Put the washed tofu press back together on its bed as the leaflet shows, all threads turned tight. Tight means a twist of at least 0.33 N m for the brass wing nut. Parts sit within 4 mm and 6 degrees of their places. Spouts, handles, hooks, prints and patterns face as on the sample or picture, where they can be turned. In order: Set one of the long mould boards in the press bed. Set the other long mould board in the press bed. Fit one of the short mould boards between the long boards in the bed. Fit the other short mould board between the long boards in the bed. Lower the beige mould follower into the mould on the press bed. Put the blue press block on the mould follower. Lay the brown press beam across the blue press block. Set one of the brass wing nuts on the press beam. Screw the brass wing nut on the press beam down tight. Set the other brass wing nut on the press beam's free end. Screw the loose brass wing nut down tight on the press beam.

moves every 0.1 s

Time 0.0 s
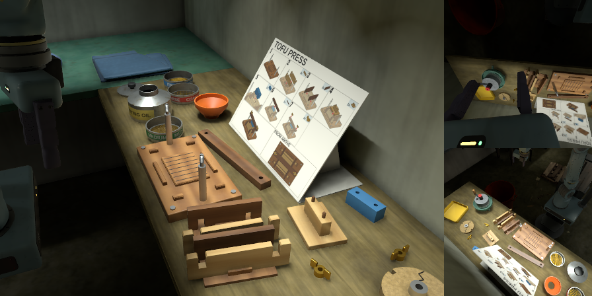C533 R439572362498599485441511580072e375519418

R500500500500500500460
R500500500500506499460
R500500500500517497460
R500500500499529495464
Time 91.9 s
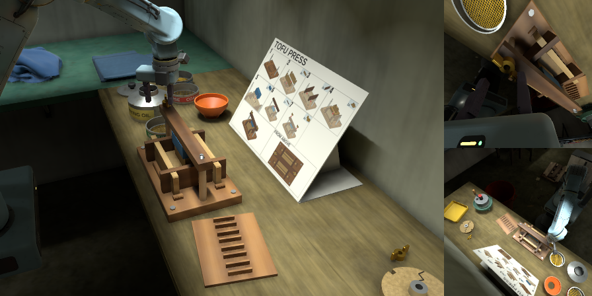C533 R463627501500600500598500478052e411537455

R472500500500494500500
R475500514499494500500
R484500523499494500500
R498501527500495501500
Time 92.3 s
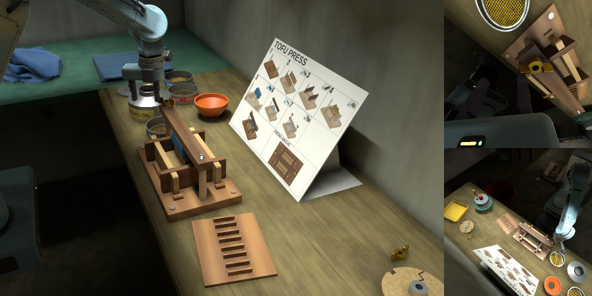C533 R455627508500600499599500487052e406535456

R511501526501495501500e516514512
R523501516500494500500e520515508
R529500503500494500500
R526500489500494500500
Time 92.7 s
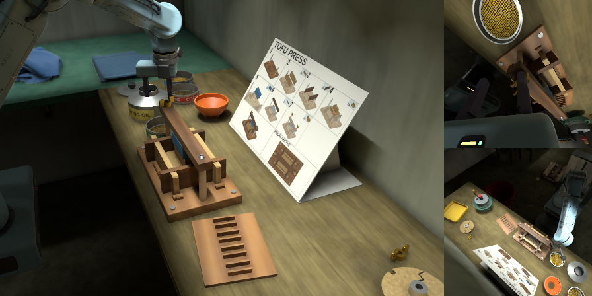C533 R464627513499600499600500496052e414541460

R519501478500494500500
R505500472500494499500
R492500472500494499500
R480500481500494500500
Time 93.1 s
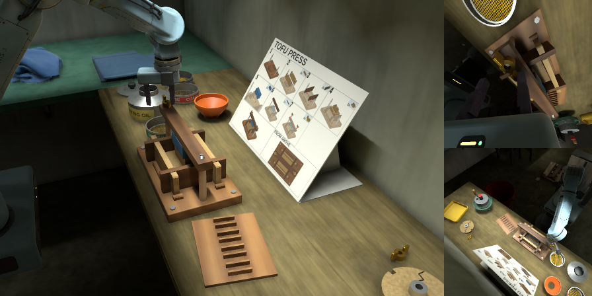C533 R465628502500600499600500505052e414538454

R473500493500494501500
R473500508500494500500
R478500519500494500500
R491500526500494500500
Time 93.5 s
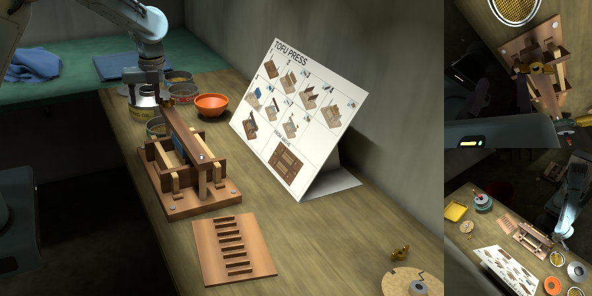C533 R455628506500600499599500515052e408535454

R505500527500494500500
R518500521500494500500
R527501510500494500500
R529501495500494500500
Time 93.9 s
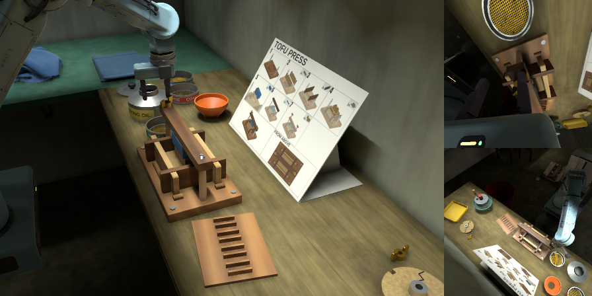C533 R463628513500600499597500524052e414540459

R524501483500495500500e514505489
R511500474500494500500
R499500471500494500500
R485499477500494500500
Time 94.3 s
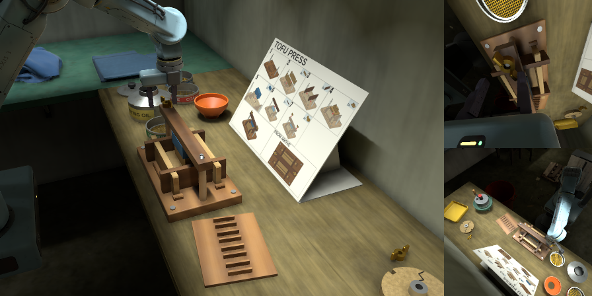C533 R466628502500600499595500532052e416539453

R475500486500494500500
R472500501500494500500
R475500513500494500500
R485500524500494500500
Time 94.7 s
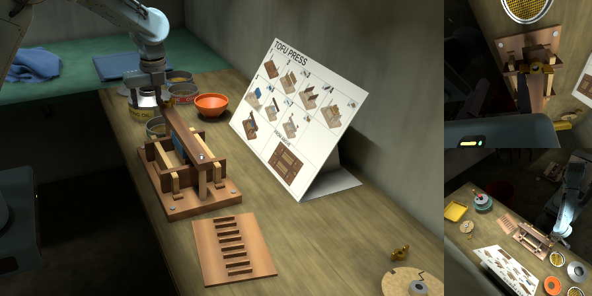C533 R455628504501600500591500541052e410535451

R497500528500495501500
R512501525500494501500
R523501517500494500500
R528500502500494500500
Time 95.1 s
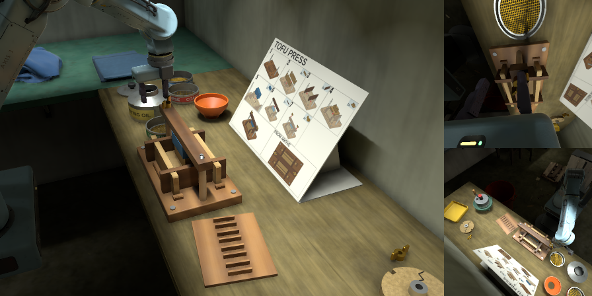C533 R461628513500600500587500549052e415540457

R527500490500494500500
R519501478500494500500e509500485
R506501472500494499500e502493480
R491500474500494499500
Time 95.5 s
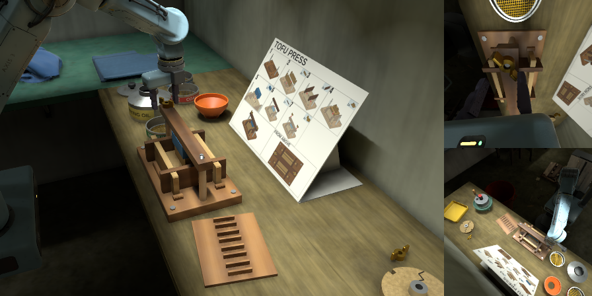C533 R467628504500600499582500557052e418541452

R481499482500495500500
R485499492
R494500497500499500500
hold
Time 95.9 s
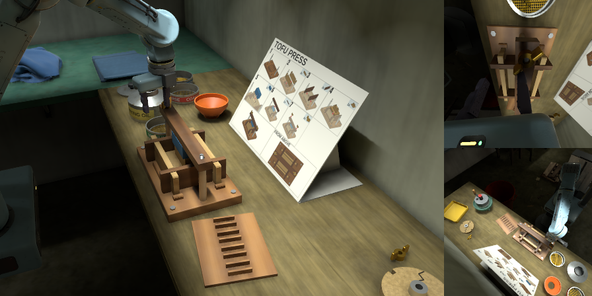C533 R462628500500600500580500560052e415537448

hold
R492499501
R486498503
R486498502
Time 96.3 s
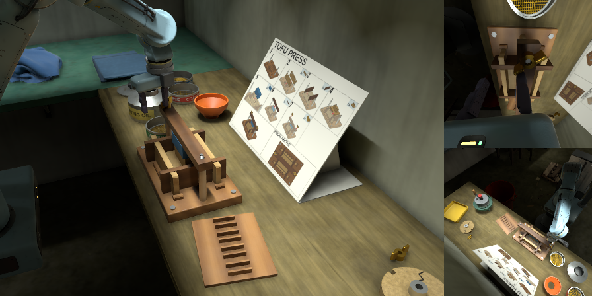C533 R461628501502600500580499559052e413536448

hold
hold
R497498500500492503500
R504496499500485503500
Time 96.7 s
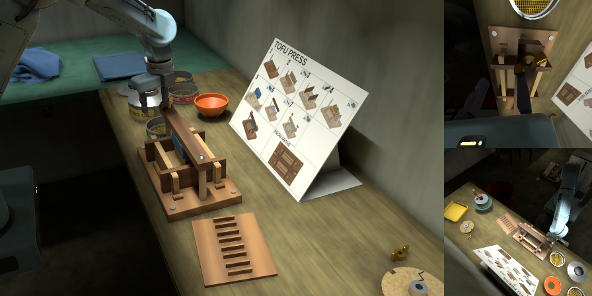C533 R461628501501600500576500565052e414536448

R506490499500482501500
R504486500500482501486
R500490503500483501500
R499497506500483500500
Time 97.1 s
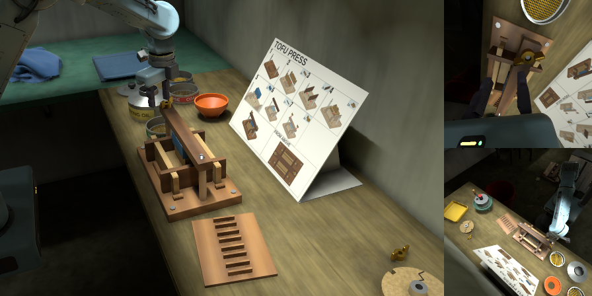C533 R462623501500600500556500583038e415536446

R499501508500483500500
R499501508500483500500
R499500507500484500500
R499500507500484500500
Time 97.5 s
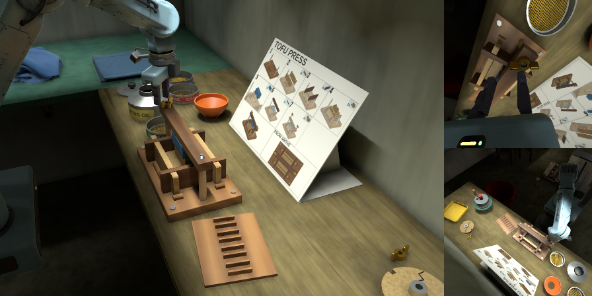C533 R462624505500600500533500594038e416538447

R499501507500483500500
R499501507500483500500
R499500508500483500500
R499500508500484500500e507504499
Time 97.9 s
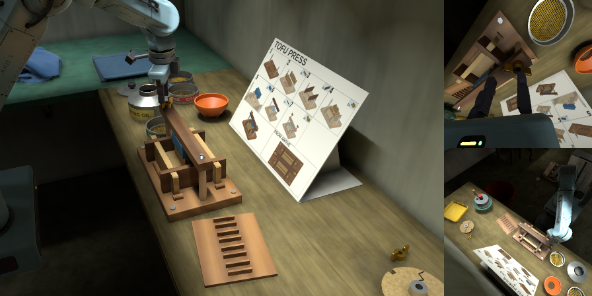C533 R462624508500600500507500600038e418539448

R499500507500484500500e507505499
R499501507500484500500
R499500508501483500500
R499502506501483500500
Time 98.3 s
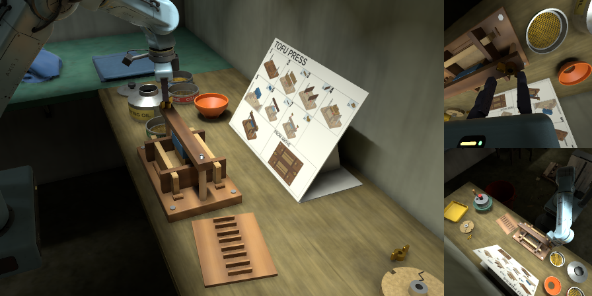C533 R461624511500600500482500598038e421541448

R499510502500484500500
R499518500500485500500
R500516498500490500500
R501511497500496500462
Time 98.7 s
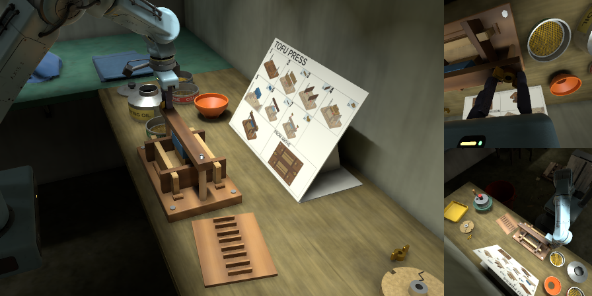C533 R461630511500600500464500593038e424543448

R500505497
R501502498500502500500
R501500500500507499500
R501500501500512500500
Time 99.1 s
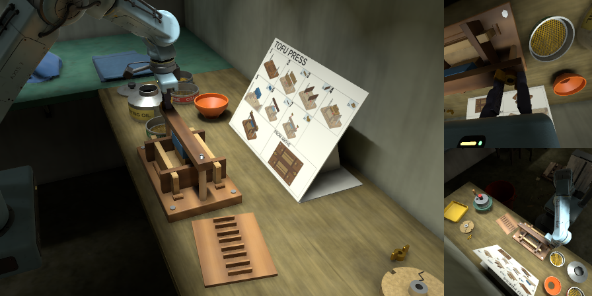C533 R462631510500600500469500595023e424544448

R501500501500515500500
R501500501500515500500
R501500501500510500500
hold
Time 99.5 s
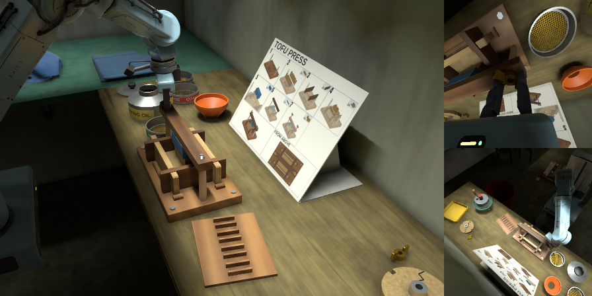C533 R462631510500600500483500599023e423543449

hold
hold
hold
R500499501500503500517
R500498502
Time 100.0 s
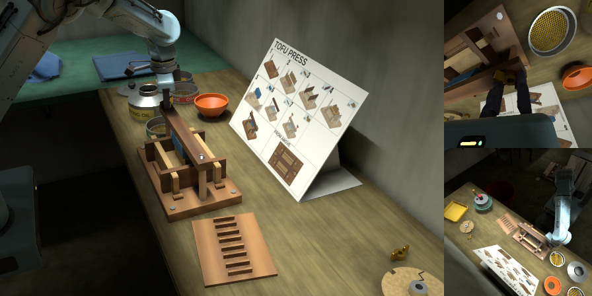C533 R462631510500600500485500599026e423543449

R500495503
R500491503
R500483502
R500475500
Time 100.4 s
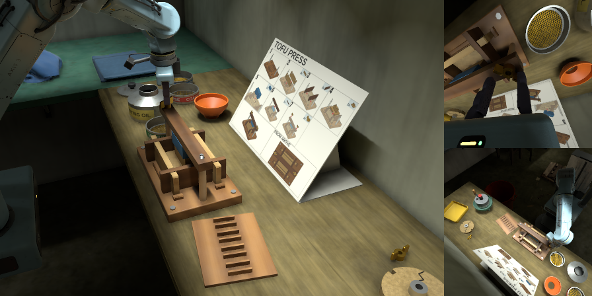C533 R462625511500600500486500599040e421542450

R500477499
R500483500e497496495
R500490501
hold
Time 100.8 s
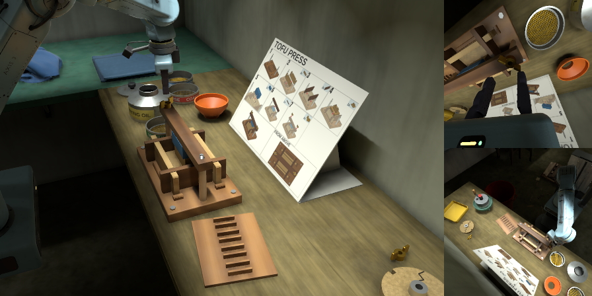C533 R462619511500600500486500599040e419540448

hold
hold
B500500499
B500500492
B500500478
